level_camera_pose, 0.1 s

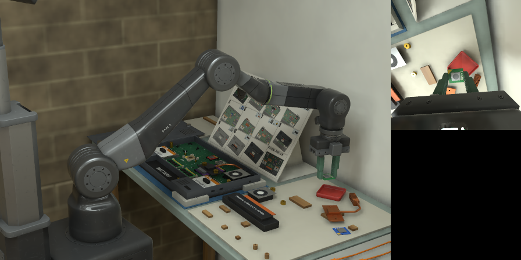R 404 748 1674, -1 100 0, 95 1 30, 37. Base. Camera 827, 0 34 94, 100 -1 0
R601687669499600500595501530037 B500500500

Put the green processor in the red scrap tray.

R606689670500600500596500529032
